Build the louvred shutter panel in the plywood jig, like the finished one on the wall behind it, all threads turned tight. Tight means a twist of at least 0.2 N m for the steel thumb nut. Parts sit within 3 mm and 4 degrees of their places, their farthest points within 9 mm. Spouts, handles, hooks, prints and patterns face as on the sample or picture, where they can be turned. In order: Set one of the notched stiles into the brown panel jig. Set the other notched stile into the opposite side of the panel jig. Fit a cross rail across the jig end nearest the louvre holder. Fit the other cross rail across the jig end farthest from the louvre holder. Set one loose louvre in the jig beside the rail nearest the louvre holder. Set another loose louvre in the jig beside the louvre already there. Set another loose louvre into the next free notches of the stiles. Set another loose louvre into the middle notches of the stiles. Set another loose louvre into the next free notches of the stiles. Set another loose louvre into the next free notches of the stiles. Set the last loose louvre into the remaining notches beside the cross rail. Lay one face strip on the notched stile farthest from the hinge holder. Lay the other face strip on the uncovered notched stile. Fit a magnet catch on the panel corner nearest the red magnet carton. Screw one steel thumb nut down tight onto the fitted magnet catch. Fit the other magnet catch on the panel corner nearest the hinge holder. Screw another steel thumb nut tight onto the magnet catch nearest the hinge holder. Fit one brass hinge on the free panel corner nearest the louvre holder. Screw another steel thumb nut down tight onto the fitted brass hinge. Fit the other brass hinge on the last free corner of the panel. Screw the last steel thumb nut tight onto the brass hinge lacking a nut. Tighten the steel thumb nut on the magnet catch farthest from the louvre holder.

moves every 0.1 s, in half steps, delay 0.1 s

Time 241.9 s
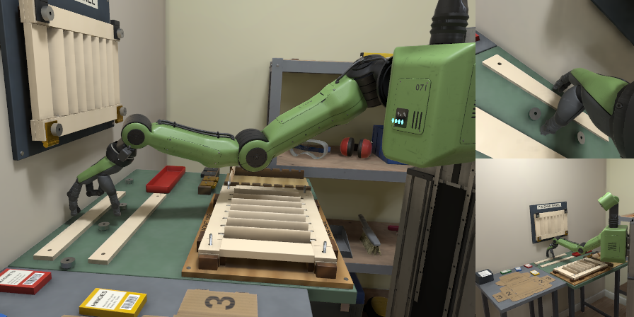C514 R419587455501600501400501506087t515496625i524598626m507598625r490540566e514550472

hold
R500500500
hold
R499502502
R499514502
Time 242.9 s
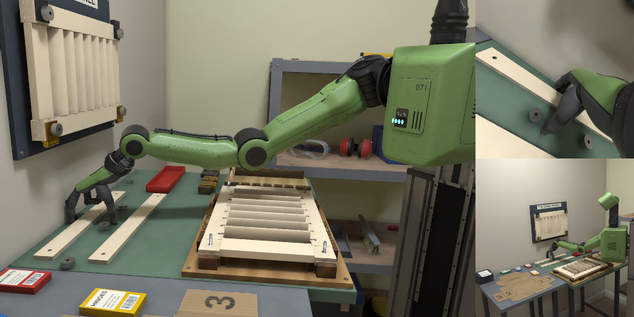C514 R417592457499600501400499507086t515496625i524598626m506597625r490540566e513549472

Rm500501500
hold
Rt500503500i500497500m500496501
Ri500496500m500495501
Rt500503500m500495500
Rt500503500i500497500
Rt500503500i500497500m500495500
Rt500503500i500497500m500495500
Rt500504500i500496500m500495500
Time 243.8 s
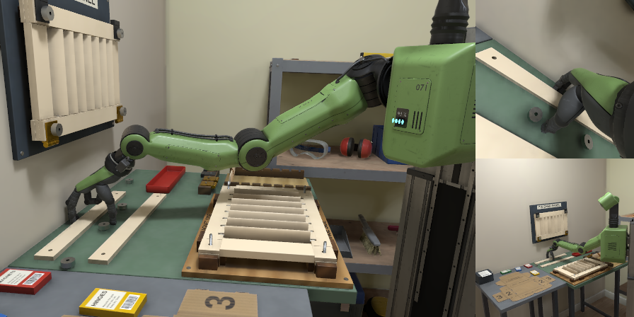C514 R417592457499600501400499507079t515500625i524592626m507594625r490540566e514549473

Rm500495500
Rt500504500i500496500m500495500
Rt500504500i500496500m500495500
Rt500504500i500496500m500495500
Rt500504500i500496500m500495500
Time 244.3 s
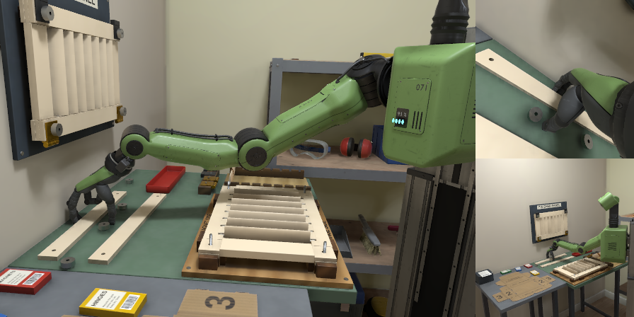C514 R417592457499600501400499507070t515503625i524588626m506588625r490540566e514549472

Rt500504500i500496500m500495500
Rt500505500i500496500m500495500
Ri500495500m500495500
Rt500505500m500495500
Rt500505500i500495500m500495500
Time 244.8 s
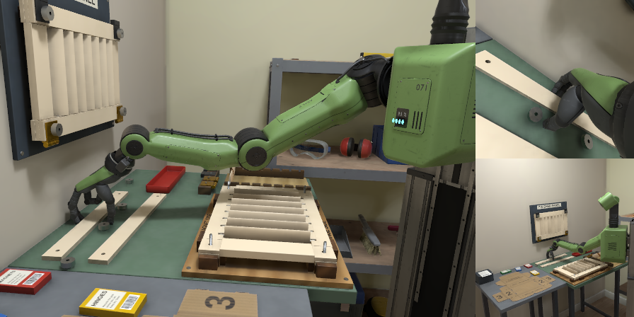C514 R417592457499600501400499507061t515507624i524584626m506581625r490540566e513549472

Rt501505500i500495500m500495500
Rt501505500i500495500m500495500
Rt501505500i500495500m500495500
Rt500505500i500495500m500495500
Rt500505500i500494500m500495500
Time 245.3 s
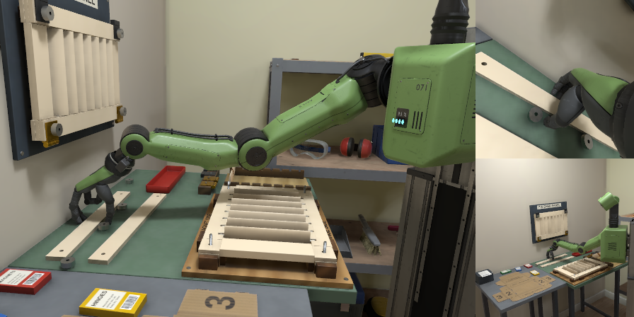C514 R417592456499600501400499507050t515511624i524579626m506574625r490540566e513549472

Rt500505500i500494500m500495500
Rt500505500i500494500m500495500
Rt500505500i500494500m500499500
Rt500501500i500493500m500501500
Ri500493500
